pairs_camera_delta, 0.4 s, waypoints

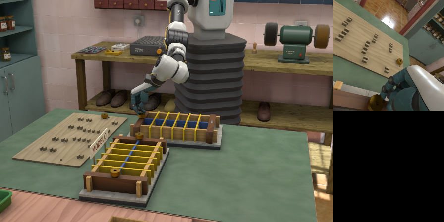R -102 5 1639, 0 94 34, -88 -16 45, 0, tips 18 65 113, 26 48 122, 5 37 117, -10 40 59, -21 40 54. Base. Camera 640, 0 -94 -34

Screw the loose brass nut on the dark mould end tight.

position x=+2 y=+0 z=-1 rotation rx=-0.2 ry=-0.2 rz=-0.3 grip=+1 thumb thumb_x=+1 thumb_y=+4 thumb_z=-2 index index_x=-6 index_y=-8 index_z=-4 middle middle_x=+0 middle_y=-1 middle_z=+0 ring ring_x=+0 ring_y=+2 ring_z=-3 little little_x=+0 little_y=+1 little_z=-3 | base forward=+0 left=+0 turn_left=+0.0
